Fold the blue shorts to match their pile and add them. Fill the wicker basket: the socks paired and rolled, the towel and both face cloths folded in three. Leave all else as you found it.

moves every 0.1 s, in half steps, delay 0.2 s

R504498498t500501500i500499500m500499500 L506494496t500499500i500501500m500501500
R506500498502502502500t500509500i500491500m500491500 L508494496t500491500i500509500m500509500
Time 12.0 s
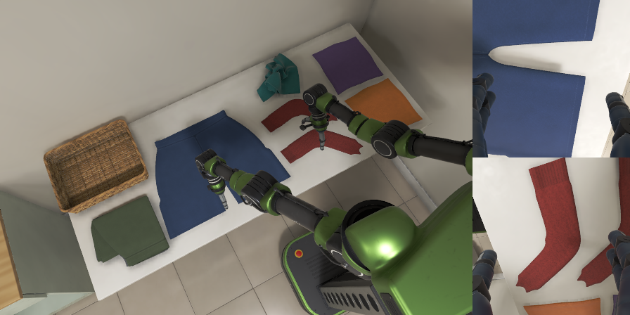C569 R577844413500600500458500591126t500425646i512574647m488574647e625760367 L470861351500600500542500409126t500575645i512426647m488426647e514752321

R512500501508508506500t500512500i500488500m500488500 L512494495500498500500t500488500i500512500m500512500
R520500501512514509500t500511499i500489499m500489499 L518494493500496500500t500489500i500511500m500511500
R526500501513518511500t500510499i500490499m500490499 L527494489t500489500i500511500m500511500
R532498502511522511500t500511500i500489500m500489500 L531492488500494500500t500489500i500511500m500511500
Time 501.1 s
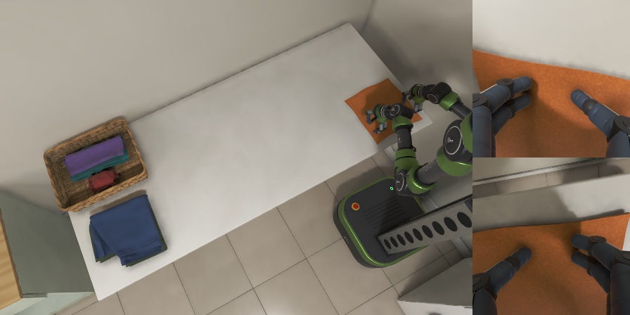C569 R708882467500600499541499409046t500468646i512531647m488531647e764808383 L660882441501600499447501585046t500532645i512469646m488469646e658809343

hold
Rt500504500i500496500m500496500 Lt500496500i500504500m500504500
Ri500495500m500495500 Lm500505500
Ri500495500m500495500 Lt500496500i500505500
Rt500504501i500495500m500495500 Lt500496500i500504500m500505500
Rt500504501i500495500m500495500 Lt500496500i500504500m500505500
Rt500504500i500495500m500495500 Lt500496500i500504500
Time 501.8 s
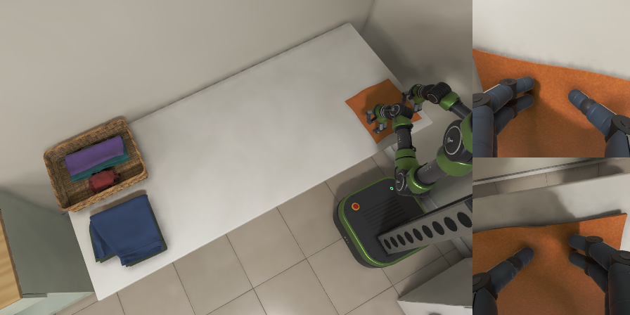C569 R708882467501600499541499409039t500471645i512527647m488527647e764808383 L660882442501600499447501585039t500529645i512473646m488473646e659809343

Rt500505500i500495500m500495500 Lt500496500i500504500m500505500
Rt500505500i500495500m500495500 Lt500496500i500504500
Rt500505500i500495500m500495500 Lt500496500i500504500m500504500
Rt500505500i500495500m500495500 Lt500496500i500504500m500504500
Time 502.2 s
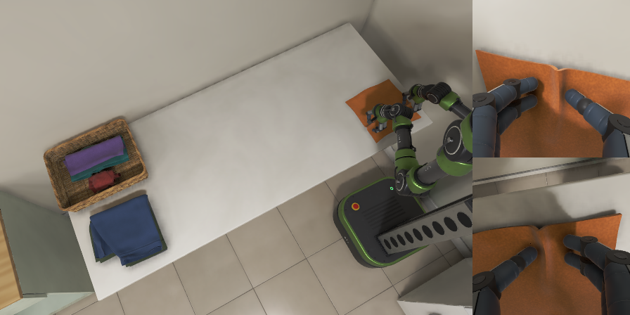C569 R707882467500600499541499409029t500475645i512522647m488522647e764808383 L660882442501600499447501585030t500524645i512477646m488477646e658809343

Rt500505500i500495500m500495500 Lt500496500i500504500m500504500
Rt500505500i500495500m500495500 Li500504500m500504500
Rt500505500i500495500m500495500 Lt500496500i500504500m500504500
Rt500505500i500495500m500495500 Li500504500m500504500
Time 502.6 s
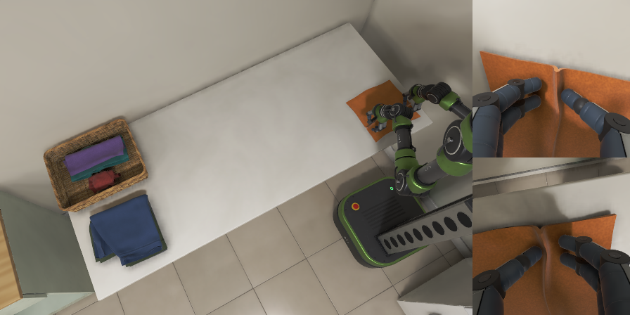C569 R707882467500600499541499409018t500481645i512516647m488516647e764808383 L660882442501600499447501585021t500520645i512481646m488482646e658809343

Rt500505500i500495500m500495500 Lt500496500i500504500m500504500
Rt500505500i500494500m500494500 Li500504500m500504500
Rt500506500i500494500m500494500 Lt500496500i500504500m500504500
Rt500501499i500493499m500493499 Lt500496500i500505500m500505500
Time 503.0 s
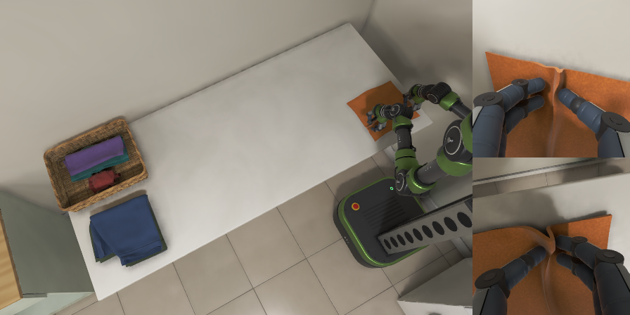C569 R707882467500600499541499409009t500486646i512512647m488512647e764808383 L660882442501600499447501585014t500517645i512485646m488485646e659809343

Ri500492499m500493499 Lt500496500i500505500m500505500
Ri500497498m500493499 L500504498t500498500i500506500m500506500
Rm500494500 Lt500500499i500506500m500506500
Rt500513495i500488495m500491495 L500504498t500501500i500507500m500506500
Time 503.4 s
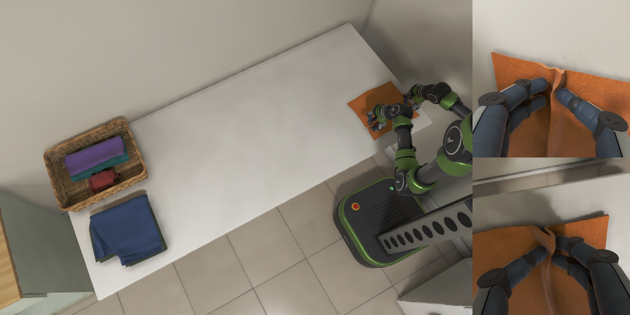C569 R707881467500600499541499409004t500486646i512509648m488506647e764808383 L660882442501600499447501585010t500515646i512487647m488488647e659809343

Rt500524488i500479491m500483490 Li500507499m500507499
Rt500532481i500474486m500477485 Li500507499m500507499
Rt500529482 Lt500499500i500503499m500502499
Lt500487495i500511495m500510495
